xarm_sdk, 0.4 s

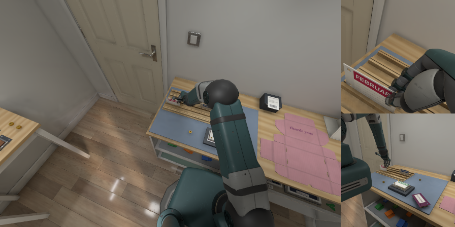R 579 423 85, -6 37 -93, 98 17 0, 0, tips 15 39 125, 21 53 126, 4 52 126. Base. Head 26 57. Camera 3 204 874, 48 24 -84, 44 -90 0
arm.set_servo_cartesian([578.6, 422.5, 84.7, 179.9, -22.0, 100.1])
arm.set_gripper_position(0)
arm.move_thumb(15.4, 39.5, 124.9)
arm.move_index(21.3, 52.7, 125.9)
arm.move_middle(4.1, 52.0, 125.9)
base.move(0.0, 0.0, 0.0)
head.move(26.1, 57.3)

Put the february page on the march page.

arm.set_servo_cartesian([572.8, 402.4, 149.2, 183.7, -20.1, 97.8])
arm.move_thumb(17.4, 59.1, 116.4)
arm.move_index(20.3, 40.9, 120.3)
arm.move_middle(4.3, 44.2, 121.7)
base.move(0.1, 0.0, 0.0)
head.move(26.0, 57.3)
